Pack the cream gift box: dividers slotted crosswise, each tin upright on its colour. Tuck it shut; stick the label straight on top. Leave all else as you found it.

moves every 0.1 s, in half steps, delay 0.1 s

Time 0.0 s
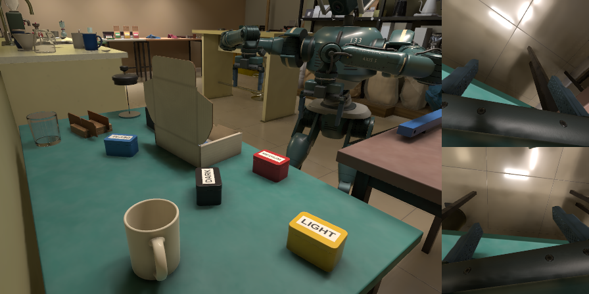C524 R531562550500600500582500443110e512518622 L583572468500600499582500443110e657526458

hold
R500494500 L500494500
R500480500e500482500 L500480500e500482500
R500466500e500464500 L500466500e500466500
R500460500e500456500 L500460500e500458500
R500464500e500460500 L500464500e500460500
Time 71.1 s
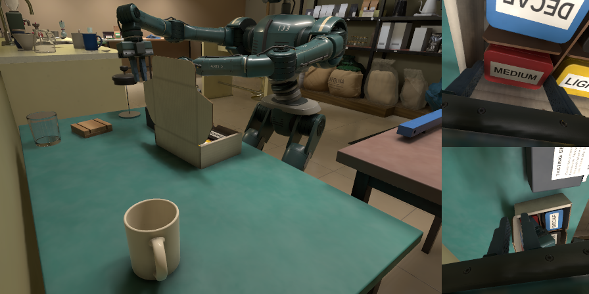C524 R431547499514598485574499567019e450507576 L463584470481597482568500427093e546526467

R508484488 L500500500500500500504
R515472474 L501500498
R522466459 L501498498
R526470450 L500488500
R526478450 L500472500502502501500
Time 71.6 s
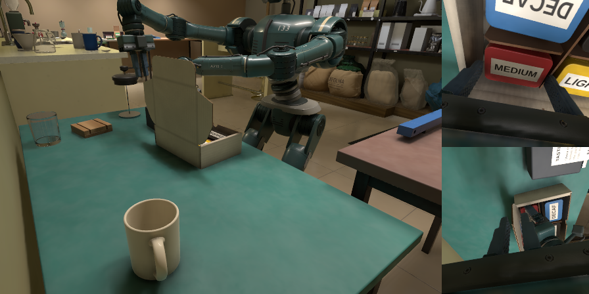C524 R435541492514598485574499567019e453504570 L463584470482597482568499427097e546526466

R523488462 L505448498501504498500
R516496477e513488477 L516430494501508498500
R507500490 L536430486501518498500
R502500496 L555438478501530494460
L564442473501534494460
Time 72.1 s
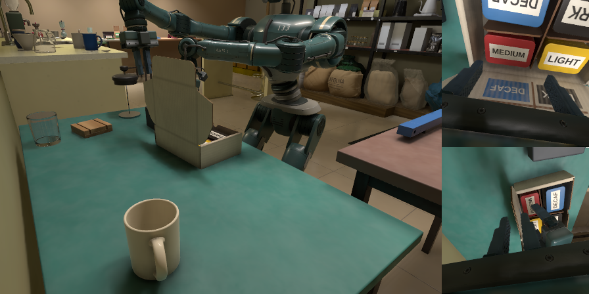C524 R439539485514598485574499567019e458501561 L469568467481597485560499420097e550520461

L561442474503534495460e557468456
L560442471501536494460
L556442471501536494460
L551444469503536495460
L545446466502534496461
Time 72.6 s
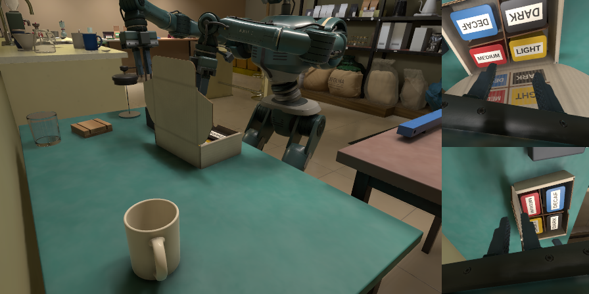C524 R439538485514598485574499567019e458502561 L485552460482598492529498404057e566512450

L538450463501534498500
L532454460502536496500
L525460457502536496500
L518468453501534498500
L511476450500534500500
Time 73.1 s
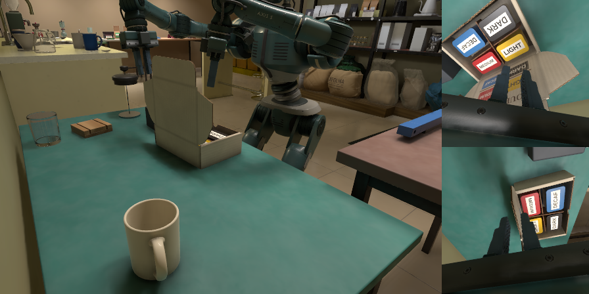C524 R439539485514598485574500567019e458502561 L494539449483599499496499400018e575507446

L505484449500536500500
L499492451501536498500e491488505
L496496454502534501500
L496500458501534503500
L497506461501536503500
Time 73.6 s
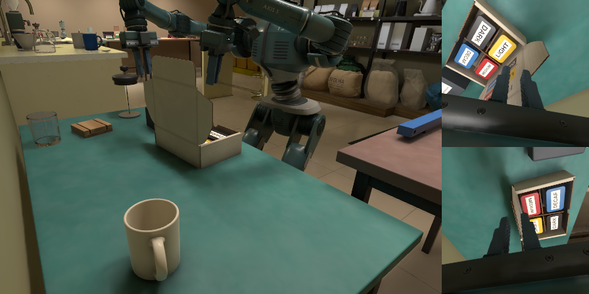C524 R439539485514598485574499567019e458501561 L495535435484598506463500407018e574505447

L494506462501536503500
L495506464501534503500
L497506470501532503500
L499506475501528503500
L499504484499520502500
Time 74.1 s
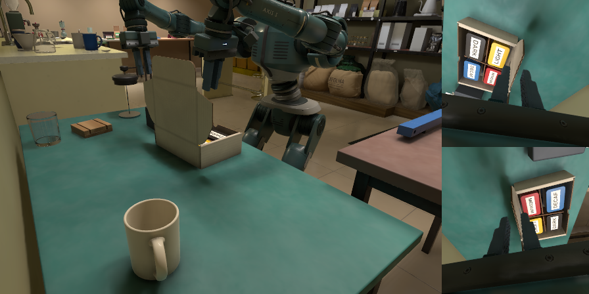C524 R439539485514598485574499567019e458501561 L494537426485598513435500424018e568504450

L498502490499512502500
L500502496500506500500
hold
L500500500
hold
R500502500 L498502499
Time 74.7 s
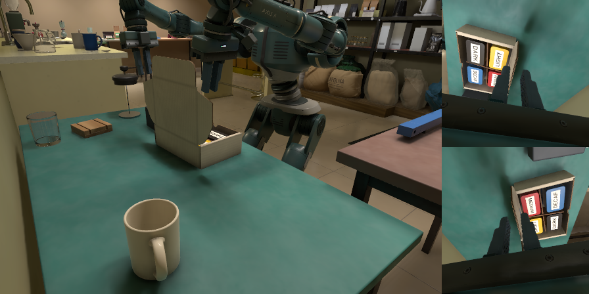C524 R439539485514598485574499567019e458501561 L494538424485598515429500430018e565504451

R500512500 L496512503
R502524501 L495524506
R504532497500502500500 L492532507
R504536495 L492536507
R504534497 L495534506
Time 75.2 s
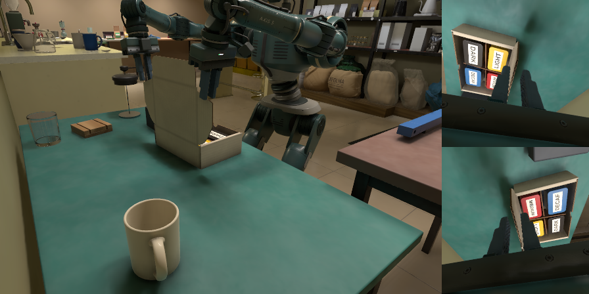C524 R440544484514598485575499566019e457504562 L492543425485598515429500430018e565507451

R502526496 L496526505
R501514498 L498514504
hold
hold
R500500500500500500495 L500498500500502500495
